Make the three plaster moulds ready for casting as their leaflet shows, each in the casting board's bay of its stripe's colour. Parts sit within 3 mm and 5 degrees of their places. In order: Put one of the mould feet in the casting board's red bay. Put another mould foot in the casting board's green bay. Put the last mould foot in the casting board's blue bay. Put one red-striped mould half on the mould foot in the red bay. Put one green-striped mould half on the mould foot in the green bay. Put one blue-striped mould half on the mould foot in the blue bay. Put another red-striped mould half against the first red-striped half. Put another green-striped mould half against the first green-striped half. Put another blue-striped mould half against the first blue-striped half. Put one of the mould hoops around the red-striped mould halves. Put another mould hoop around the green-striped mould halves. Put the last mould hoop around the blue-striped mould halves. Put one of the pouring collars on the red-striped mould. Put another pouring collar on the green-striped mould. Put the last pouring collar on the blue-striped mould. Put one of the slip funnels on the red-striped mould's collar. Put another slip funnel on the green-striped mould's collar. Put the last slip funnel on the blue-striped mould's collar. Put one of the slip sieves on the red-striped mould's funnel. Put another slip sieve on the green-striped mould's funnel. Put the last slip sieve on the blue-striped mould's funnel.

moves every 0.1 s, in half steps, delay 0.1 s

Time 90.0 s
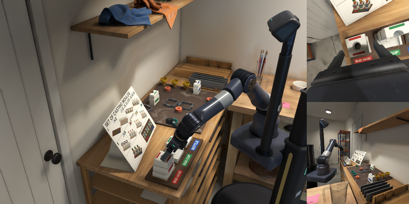C531 R514729524457588520541499591092e606653561

R491446612
R489466621500502498500
R490482627500502498500
R491494629499500496500
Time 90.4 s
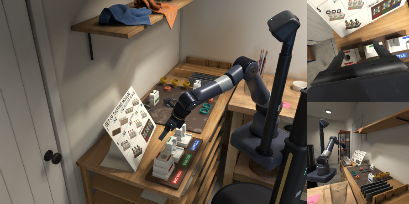C531 R511718548458589520542500591092e609644575

R491502629
R489508631500500498500
R491512629499502496500
R491512629499502496500
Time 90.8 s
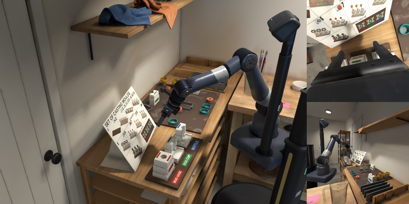C531 R509720579461590519542499591092e610640587

R490512627
R490514627500500498500
R492514626499500496500
R491514629499500496500
